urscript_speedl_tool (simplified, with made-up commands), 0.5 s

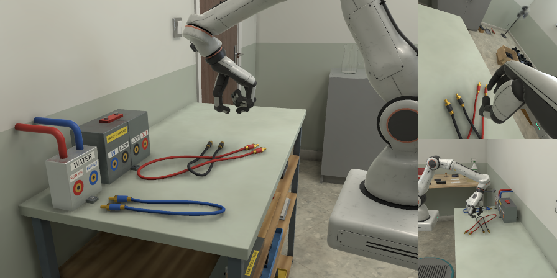R 73 314 1164, -8 100 -2, 95 8 30, 9, tips 24 45 154, 25 88 156, 9 62 105, -14 57 94, -30 55 85. Base. Camera 442, -1 32 95, 100 2 0

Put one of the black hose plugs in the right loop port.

speedl(in_tool([0.007, -0.038, 0.065, 0.03, 0.07, 0.69]), a=5)
rq_move(239)
set_thumb([0.000, 0.000, 0.000])
set_index([0.000, 0.000, 0.000])
set_middle([0.000, 0.000, 0.000])
set_ring([0.000, 0.000, 0.000])
set_little([0.000, 0.000, 0.000])
set_base([0.000, 0.000, 0.000])
